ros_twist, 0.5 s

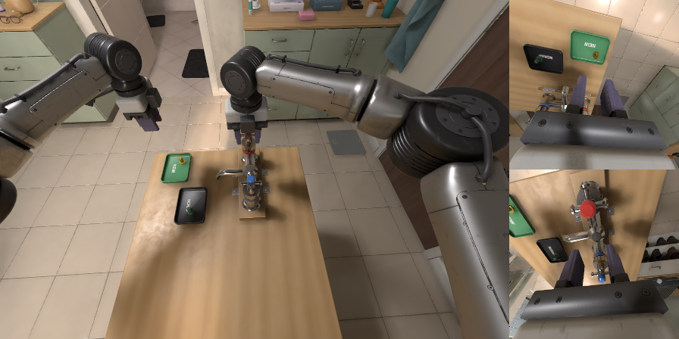R 598 -10 199, -1 0 -100, 1 -100 0, 38. L 656 249 209, 0 0 -100, 100 1 0, 26. Base. Camera 231 -5 587, 56 -4 -83, -6 -100 0

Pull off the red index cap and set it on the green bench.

right_twist: {linear: {x: 0.098, y: 0.000, z: 0.000}, angular: {x: 0.00, y: 0.00, z: -0.01}}
right_gripper: {position: 0.038}
left_twist: {linear: {x: 0.000, y: 0.000, z: 0.000}, angular: {x: 0.00, y: 0.00, z: 0.00}}
left_gripper: {position: 0.026}
cmd_vel: {linear: {x: 0.000, y: 0.000}, angular: {z: 0.000}}
